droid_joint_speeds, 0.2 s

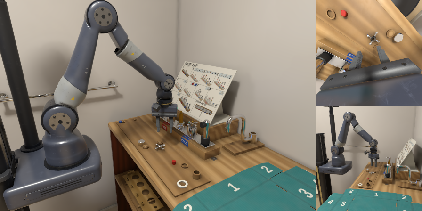R joints 5 33 97 0 49 -58, 470 -34 104, 1 0 -100, -80 59 -1, 46. Torso joints 550. Base. Camera 51 -730 510, 46 82 -34, 87 -49 -1

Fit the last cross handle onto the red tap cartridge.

[0.00, 0.17, 0.36, 0.02, -0.51, -0.09, 0.58, 0.000, 0.000, 0.000, 0.00]
